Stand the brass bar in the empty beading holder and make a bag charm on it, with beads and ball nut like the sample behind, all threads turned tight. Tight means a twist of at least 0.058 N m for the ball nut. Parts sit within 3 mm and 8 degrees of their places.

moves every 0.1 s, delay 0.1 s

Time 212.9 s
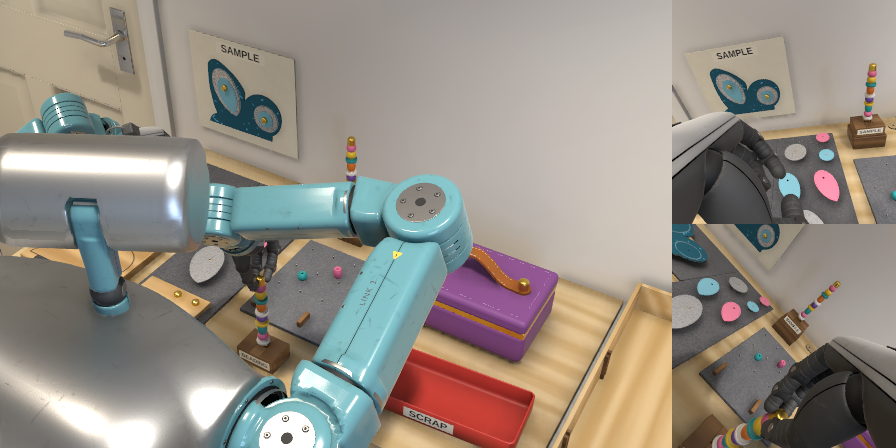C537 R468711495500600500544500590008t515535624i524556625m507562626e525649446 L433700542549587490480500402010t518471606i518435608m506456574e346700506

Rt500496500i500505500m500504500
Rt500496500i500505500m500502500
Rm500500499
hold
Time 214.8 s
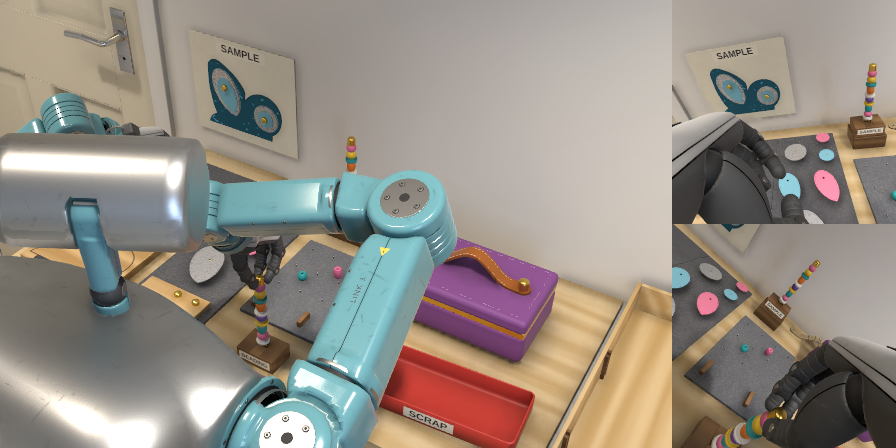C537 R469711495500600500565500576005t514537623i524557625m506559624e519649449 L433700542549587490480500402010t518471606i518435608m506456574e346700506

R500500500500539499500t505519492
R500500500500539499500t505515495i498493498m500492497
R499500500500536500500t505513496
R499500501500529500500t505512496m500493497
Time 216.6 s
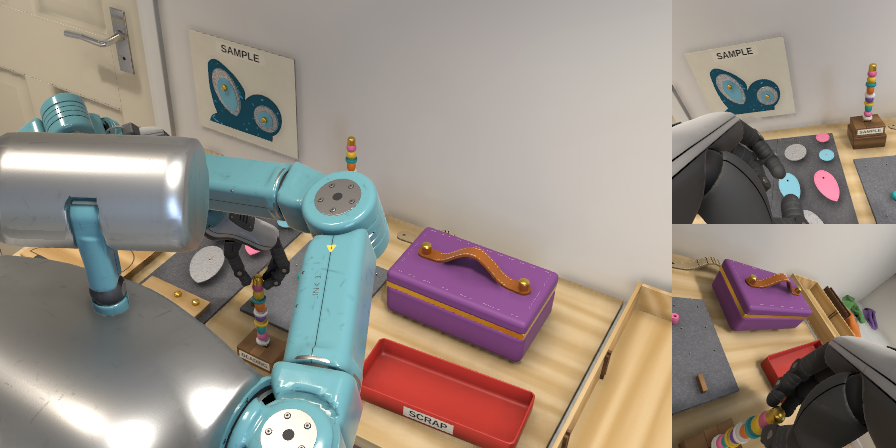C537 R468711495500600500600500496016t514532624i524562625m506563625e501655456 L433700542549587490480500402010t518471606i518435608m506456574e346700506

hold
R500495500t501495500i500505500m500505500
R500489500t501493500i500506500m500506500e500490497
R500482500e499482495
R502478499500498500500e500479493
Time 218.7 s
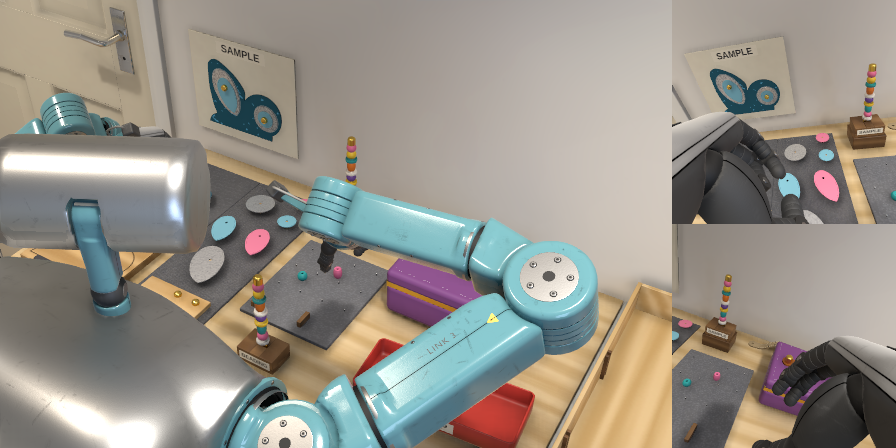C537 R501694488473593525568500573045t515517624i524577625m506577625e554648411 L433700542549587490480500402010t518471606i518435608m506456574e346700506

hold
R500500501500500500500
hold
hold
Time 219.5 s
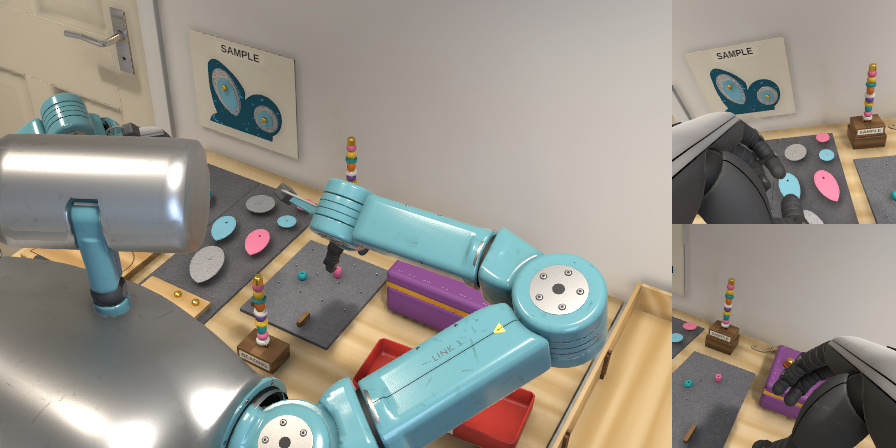C537 R502694487473593525567500575045t515517624i524577625m506577625e555649409 L433700542549587490480500402010t518471606i518435608m506456574e346700506

hold
hold
hold
hold
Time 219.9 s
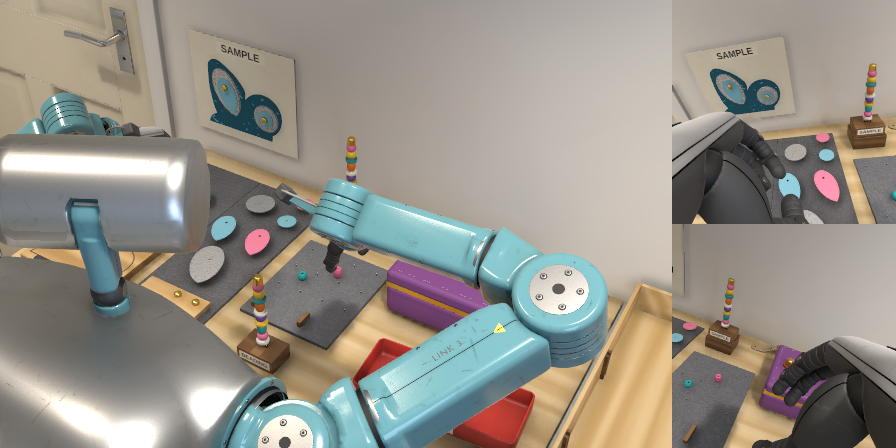C537 R502694487473593525567500574045t515517624i524577625m506577625e555649409 L433700542549587490480500402010t518471606i518435608m506456574e346700506

done
